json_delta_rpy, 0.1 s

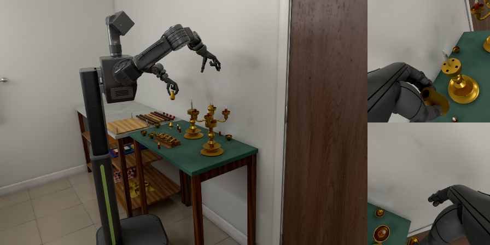R 561 -92 482, 0 0 -100, 100 0 0, 81, tips 13 -11 103, 20 89 104, 5 90 105, -8 34 56, -18 33 50. L 426 278 296, -7 -16 -98, -96 28 3, 21, tips 13 -21 105, 20 -55 105, 6 -55 105, -8 -35 47, -18 -35 43. Base. Camera -88 -1663 695, 27 92 -29, 95 -30 -6

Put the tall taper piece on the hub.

{"left": {"position": {"x": 16.2, "y": -16.4, "z": 6.3}, "rotation": {"roll": -0.4, "pitch": 0.0, "yaw": 0.2}, "grip": 0.08}}
